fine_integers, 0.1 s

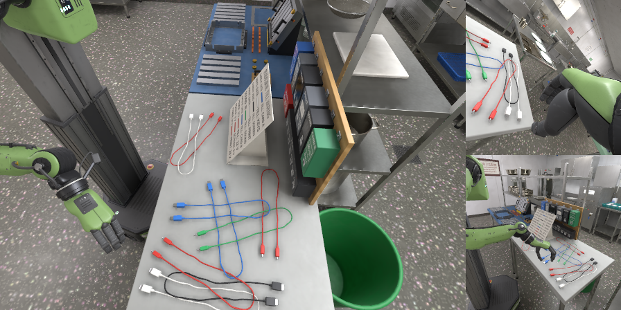R 418 -414 1016, 16 -24 -96, 93 -30 23, 45, tips 15 17 124, 21 76 126, 4 78 125, -12 77 122. Base. Camera 764 -502 1628, -20 57 -79, 94 35 2
41782,-41376,101602,23254,16535,-145,4485,1503,1721,12441,2096,7623,12564,402,7790,12541,-1247,7731,12176,0,0,0

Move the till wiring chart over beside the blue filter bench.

45289,-38204,103467,24513,15655,-821,3209,1503,1722,12341,2096,7423,12564,402,7690,12541,-1248,7474,12176,3,0,3
